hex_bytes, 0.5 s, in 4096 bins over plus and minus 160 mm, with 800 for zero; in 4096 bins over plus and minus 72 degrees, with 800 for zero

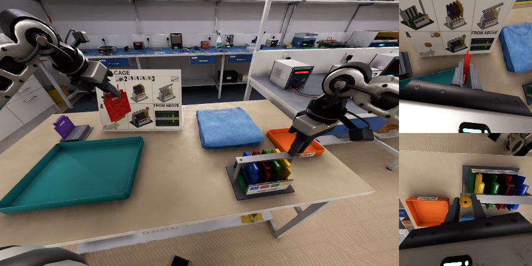R 296 300 276, 0 100 0, -92 0 -40, 27. L -290 188 435, 15 81 56, 96 1 -27, 11. Base. Head 16 40. Camera 443, 0 64 76, 100 0 0

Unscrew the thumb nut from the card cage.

80080080080180082DAAC800800800800800800FF9800800800800800
